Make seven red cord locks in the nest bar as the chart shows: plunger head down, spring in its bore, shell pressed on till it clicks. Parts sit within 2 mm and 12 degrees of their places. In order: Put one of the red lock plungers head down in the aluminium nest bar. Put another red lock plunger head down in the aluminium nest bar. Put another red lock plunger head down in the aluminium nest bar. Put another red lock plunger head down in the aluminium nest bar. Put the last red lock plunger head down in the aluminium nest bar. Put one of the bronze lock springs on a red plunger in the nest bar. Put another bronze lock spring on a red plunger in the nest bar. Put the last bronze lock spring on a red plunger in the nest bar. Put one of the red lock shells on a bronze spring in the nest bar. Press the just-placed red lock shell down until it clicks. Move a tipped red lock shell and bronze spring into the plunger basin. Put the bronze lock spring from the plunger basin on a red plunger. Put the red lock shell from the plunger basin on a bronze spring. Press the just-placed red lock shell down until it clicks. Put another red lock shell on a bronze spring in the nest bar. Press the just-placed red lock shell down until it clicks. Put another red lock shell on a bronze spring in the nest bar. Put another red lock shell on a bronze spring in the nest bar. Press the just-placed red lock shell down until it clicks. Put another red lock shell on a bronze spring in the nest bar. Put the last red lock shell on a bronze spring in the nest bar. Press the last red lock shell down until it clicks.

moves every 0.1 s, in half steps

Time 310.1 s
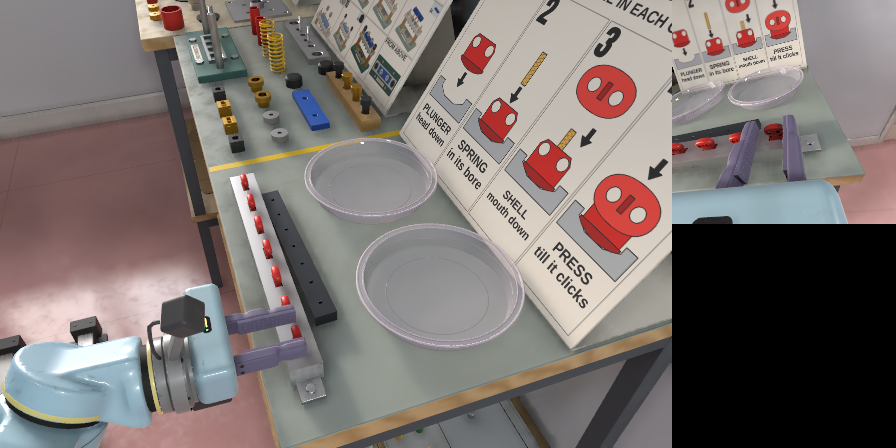C541 R492596328595506531531500405028e435581233

R500488500
R499488504501500496500e506494503
R499490510504500490500
R499496510504498490500
hold
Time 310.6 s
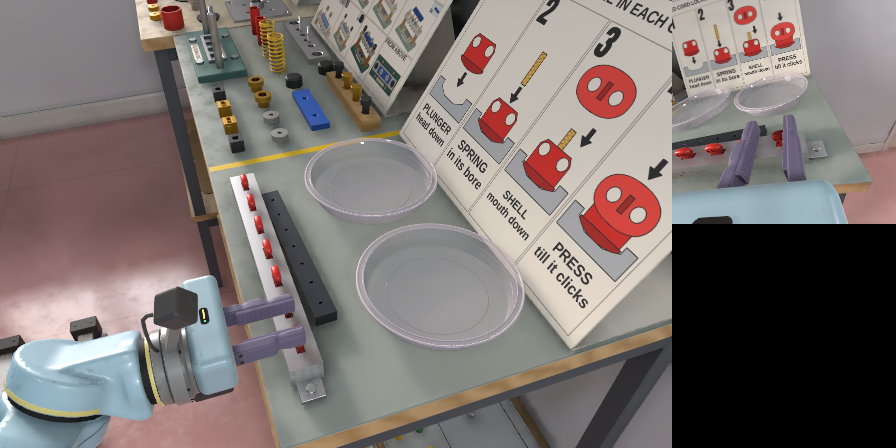C541 R492593330595500532532500405028e436582234

hold
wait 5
R500500500500500500486
hold
hold
hold
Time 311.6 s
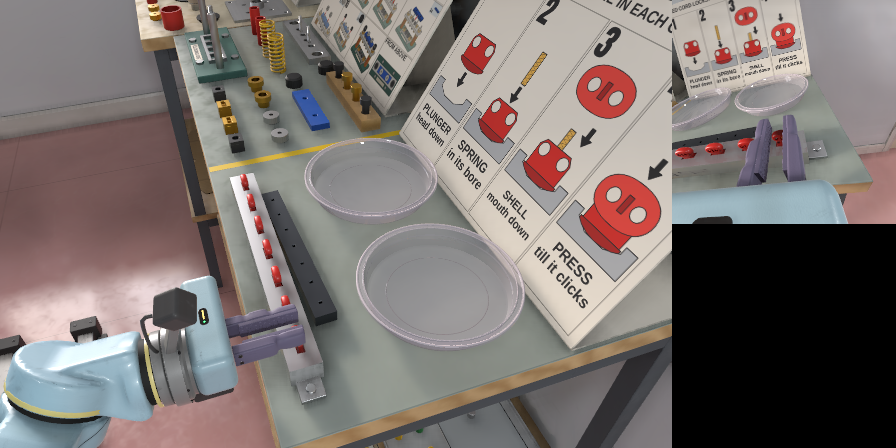C541 R492593330595500532532500405014e436582234

hold
hold
R500500500500502500500
R500502500
R500504500500502500500
R500504500
